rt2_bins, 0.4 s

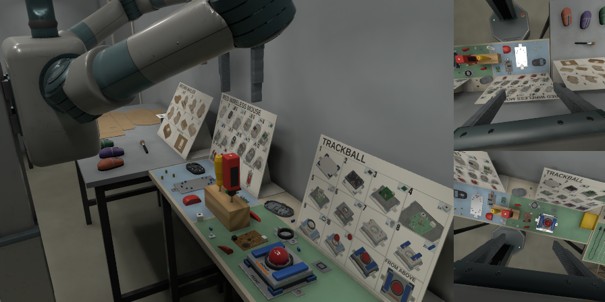R 430 -290 449, 0 0 -100, 0 -100 0, 128. L 618 193 444, 0 0 -100, 0 100 0, 128. Base. Camera -71 -1082 656, 47 81 -36, 86 -51 -3

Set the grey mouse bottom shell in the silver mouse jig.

0 131 120 125 129 129 128 0 131 120 128 129 129 128 0 144 98 113
